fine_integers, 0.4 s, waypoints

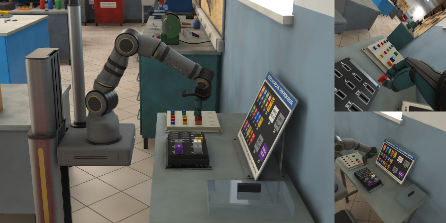R 445 55 89, 0 1 -100, 1 100 1, 4, tips 13 31 104, 20 48 105, 6 48 105. Base. Camera 313 -1685 681, 0 95 -31, 100 0 1
44454,5470,8866,119,31380,115,434,1271,3074,10400,1958,4761,10547,567,4774,10506,0,0,0

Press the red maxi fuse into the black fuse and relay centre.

44000,-3017,6964,104,31491,8,0,1380,4258,9931,1869,4141,10326,504,4250,10256,28,14,-2
